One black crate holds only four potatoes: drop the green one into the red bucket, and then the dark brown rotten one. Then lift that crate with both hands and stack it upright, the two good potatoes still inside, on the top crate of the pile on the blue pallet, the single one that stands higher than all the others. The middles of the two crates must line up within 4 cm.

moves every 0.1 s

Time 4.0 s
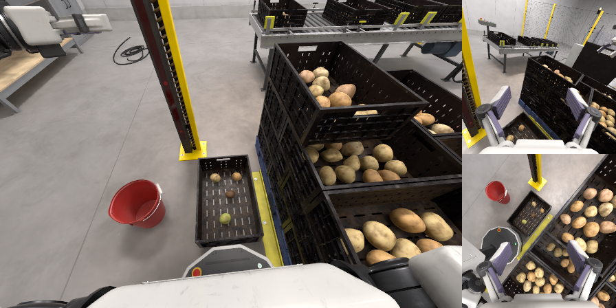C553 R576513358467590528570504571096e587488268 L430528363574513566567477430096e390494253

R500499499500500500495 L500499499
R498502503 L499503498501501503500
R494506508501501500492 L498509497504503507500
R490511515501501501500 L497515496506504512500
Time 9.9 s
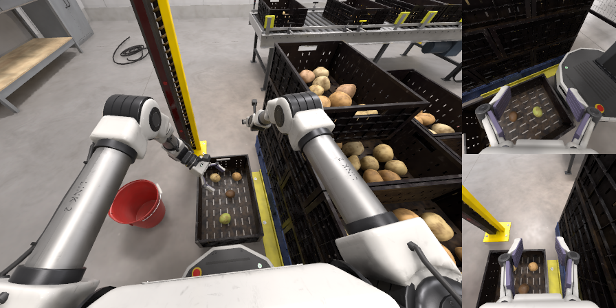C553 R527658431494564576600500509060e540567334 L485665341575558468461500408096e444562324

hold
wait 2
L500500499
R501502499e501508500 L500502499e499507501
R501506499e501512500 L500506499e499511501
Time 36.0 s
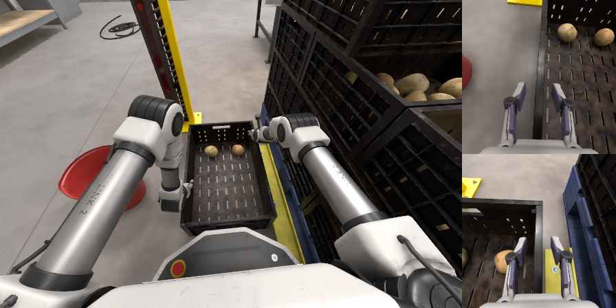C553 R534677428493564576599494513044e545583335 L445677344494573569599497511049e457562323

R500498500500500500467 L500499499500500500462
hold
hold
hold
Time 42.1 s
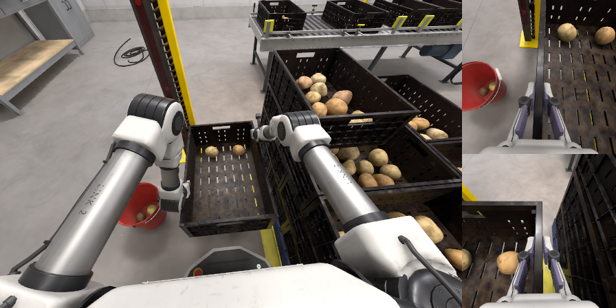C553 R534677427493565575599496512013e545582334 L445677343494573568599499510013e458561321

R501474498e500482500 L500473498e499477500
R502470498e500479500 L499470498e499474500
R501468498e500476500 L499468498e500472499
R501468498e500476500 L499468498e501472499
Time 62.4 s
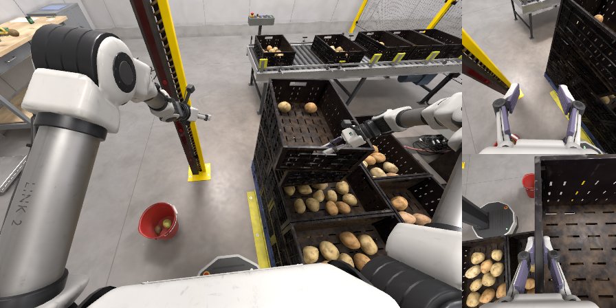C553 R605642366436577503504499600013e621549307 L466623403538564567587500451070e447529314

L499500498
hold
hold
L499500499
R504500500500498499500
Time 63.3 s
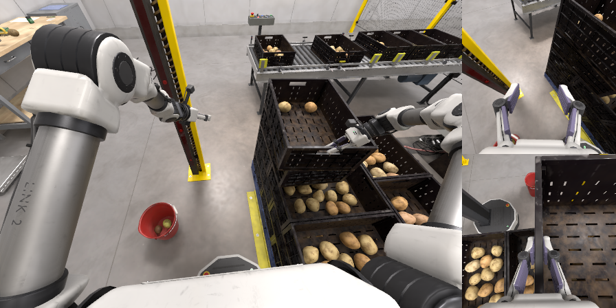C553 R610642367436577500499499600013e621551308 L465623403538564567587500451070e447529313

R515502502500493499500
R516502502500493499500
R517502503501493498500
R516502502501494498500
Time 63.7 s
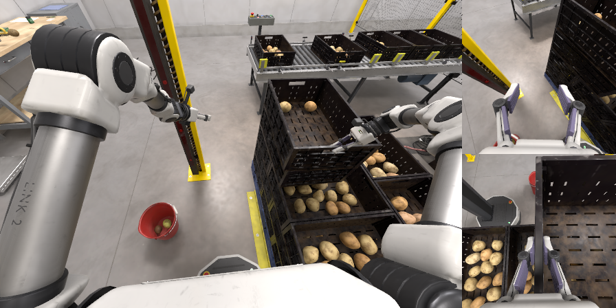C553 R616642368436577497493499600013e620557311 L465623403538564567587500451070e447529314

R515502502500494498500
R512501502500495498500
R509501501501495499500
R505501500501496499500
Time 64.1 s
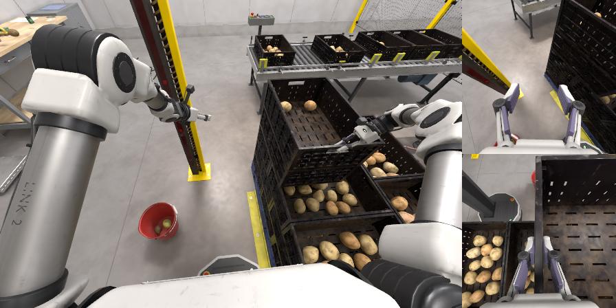C553 R621642369436577494490499599013e619562313 L465623403538564567587500451070e447529314

hold
hold
R499499499500500500540
R499499499500500500540
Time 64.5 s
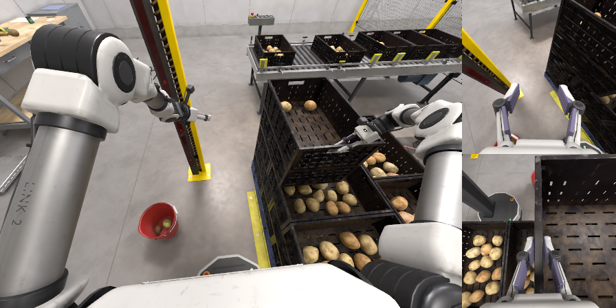C553 R621643369436577494490499599016e619563313 L465623403538564567587500451070e447529313

R499499498500499500540
R498498497500499499534
hold
hold
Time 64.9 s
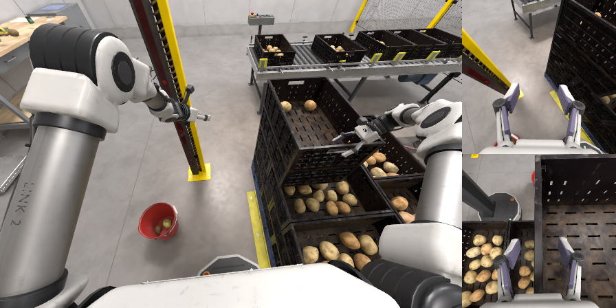C553 R621643369437577494489499599069e619562312 L465623403538564567587500451070e446529313

hold
R499491498500498501500
R499480498499498503500
R498468498498500506500
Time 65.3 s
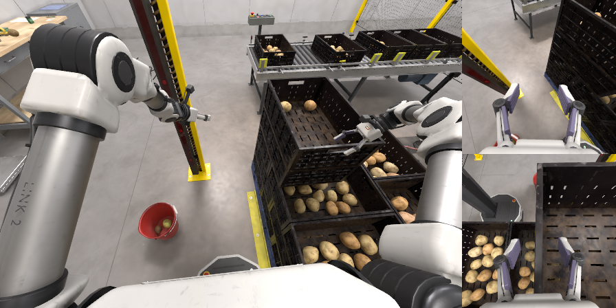C553 R621638368435575492488499599069e618561312 L465623403538565567587500451070e446529313

R497461498498501508515
R497458497499500508500
R497460497499500508522
R497467497499500507500
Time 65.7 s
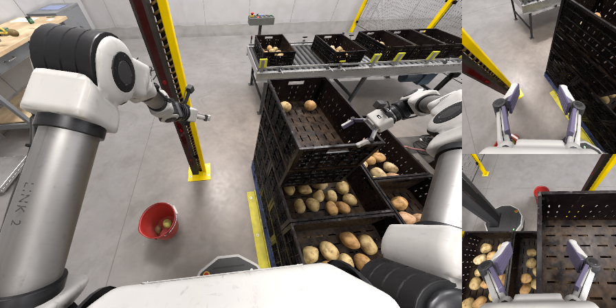C553 R621623369427568492489500599096e620558311 L465623403538564567587500451070e446529313

R498476498499500505500
R498486497499500503500
R498493497
R498497497500500501500
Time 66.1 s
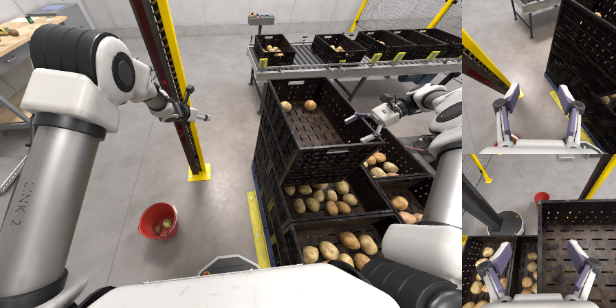C553 R621618369425565491489500599095e620557310 L465623403538564567587500451070e446529313

hold
hold
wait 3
R497498497
hold
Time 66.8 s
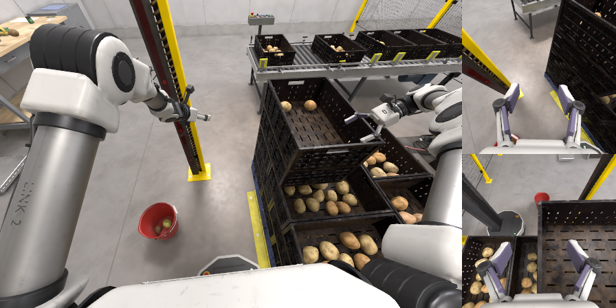C553 R620618368425565491488500599095e620557310 L465623403538564567587500451070e446529313

hold
hold
hold
hold
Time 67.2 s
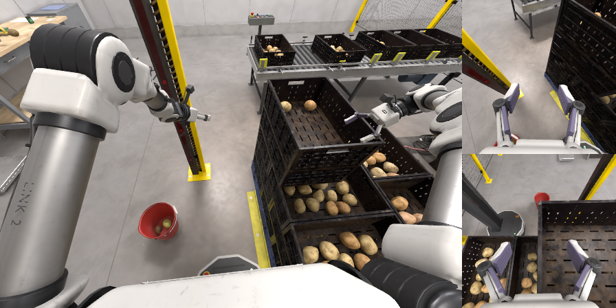C553 R620618368425565491488500599096e620557310 L465623403538564567587500451070e446529313

hold
hold
hold
hold
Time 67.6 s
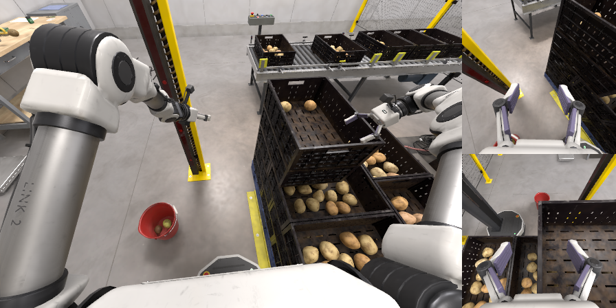C553 R620618368425565491488500599095e620557310 L465623403538564567587500451070e446529313

done
